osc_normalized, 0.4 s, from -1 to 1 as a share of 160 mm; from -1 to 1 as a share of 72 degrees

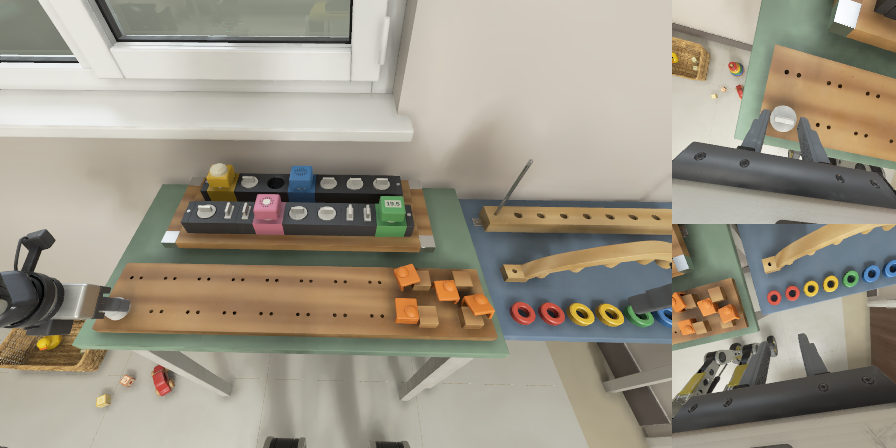R 268 -391 206, 17 -1 -99, 0 -100 1, 40. L 309 408 53, 34 0 -94, 2 -100 0, 40. Base. Head 2 52. Camera 116 2 540, 62 2 -78, 3 -100 0

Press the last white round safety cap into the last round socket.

[0.000, 0.000, 0.000, 0.000, 0.000, 0.000, 0.28, 0.000, 0.000, 0.000, 0.000, 0.000, 0.000, 1.00, 0.000, 0.000, 0.000, 0.000, 0.000]
